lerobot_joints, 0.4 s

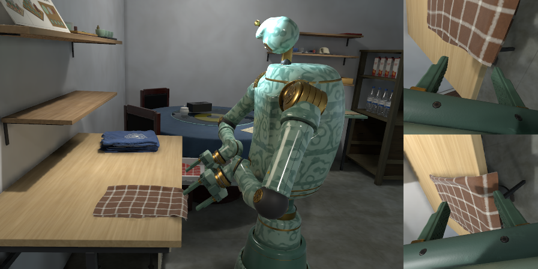R joints 39 35 -94 124 16 -108 39, 364 -110 871, 77 1 -64, -64 1 -77, 69. L joints 27 34 -82 123 10 -105 28, 368 107 868, 77 1 -63, -63 -2 -77, 69. Torso joints 388. Base. Camera 383 1140 1397, -3 -97 -26, -100 2 5
{"right_j1.pos": 39.2, "right_j2.pos": 35.5, "right_j3.pos": -94.5, "right_j4.pos": 124.4, "right_j5.pos": 16.3, "right_j6.pos": -108.4, "right_j7.pos": 39.1, "right_grip.pos": 63, "left_j1.pos": 27.3, "left_j2.pos": 33.6, "left_j3.pos": -81.6, "left_j4.pos": 122.8, "left_j5.pos": 9.6, "left_j6.pos": -104.8, "left_j7.pos": 28.0, "left_grip.pos": 63, "t1.pos": 388.1, "forward.pos": 0.0, "left.pos": 0.0, "turn_left.pos": 0.0}

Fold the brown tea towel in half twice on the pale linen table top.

{"right_j1.pos": 36.4, "right_j2.pos": 33.0, "right_j3.pos": -101.5, "right_j4.pos": 114.7, "right_j5.pos": -0.5, "right_j6.pos": -105.9, "right_j7.pos": 46.9, "right_grip.pos": 60, "left_j1.pos": 25.5, "left_j2.pos": 32.8, "left_j3.pos": -88.5, "left_j4.pos": 113.5, "left_j5.pos": -8.6, "left_j6.pos": -98.7, "left_j7.pos": 35.6, "left_grip.pos": 60, "t1.pos": 388.0, "forward.pos": 0.0, "left.pos": 0.0, "turn_left.pos": 0.0}
